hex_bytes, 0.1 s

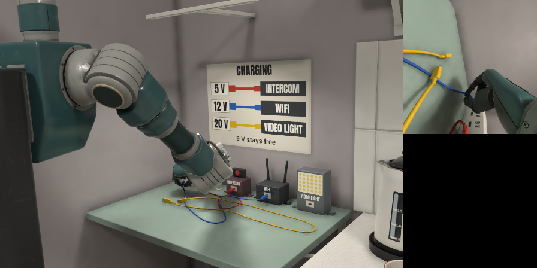R -87 420 1396, -11 74 66, -96 -25 12, 0, tips 15 36 123, 16 58 124, 7 44 68, -10 42 60, -21 40 54. Base. Camera 455, -1 17 99, 100 5 0

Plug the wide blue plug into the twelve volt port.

800800800800800800FD180180D8008008008008008008208007F98217FE7FA81A800800800
